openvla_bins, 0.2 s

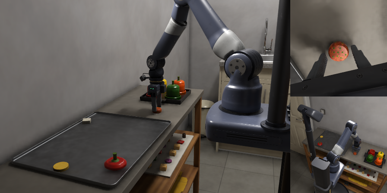R 58 51 1366, 3 96 28, 39 -27 88, 57. Base. Camera 461, -3 -96 -28

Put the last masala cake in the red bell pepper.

128 131 129 128 128 128 133 128 128 128
